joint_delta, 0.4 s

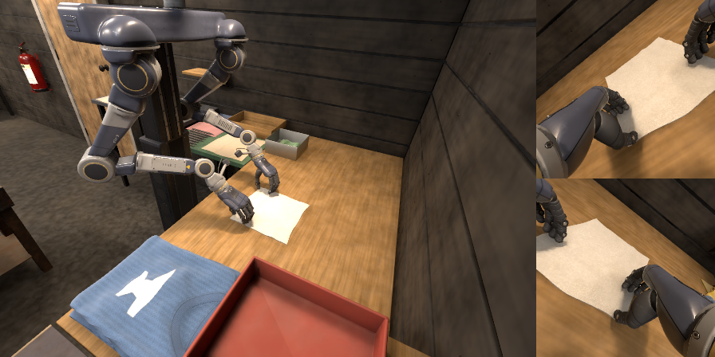R joints -40 -28 -5 104 -30 -43 56, 286 -54 825, 2 13 -99, 99 10 4, 46, tips 15 16 124, 21 77 125, 4 77 125, -13 77 122, -28 80 110. L joints 22 -40 -11 108 20 -35 -32, 285 139 825, 3 -12 -99, -99 10 -4, 46, tips 15 -16 125, 21 -77 125, 4 -77 125, -13 -78 121, -27 -79 110. Torso joints 712. Base. Camera 674 -651 1469, -36 75 -55, 89 46 5

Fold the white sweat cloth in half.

R504504500480493516508501t500500500i500500500m500500500r500500500l500500500 L495507502479507515496501t500500500i500500500m500500500r500500500l500500500 B500500500
